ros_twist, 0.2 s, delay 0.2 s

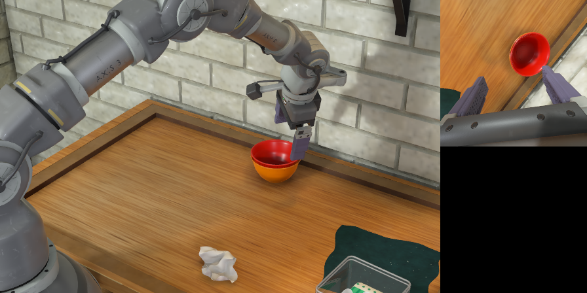R 680 -119 149, 22 24 -94, 60 73 33, 94. Camera -476 -760 898, 70 50 -51, 57 -82 -2

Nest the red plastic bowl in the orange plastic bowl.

twist: {linear: {x: 0.000, y: 0.000, z: 0.000}, angular: {x: 0.00, y: 0.00, z: 0.00}}
gripper: {position: 0.094}
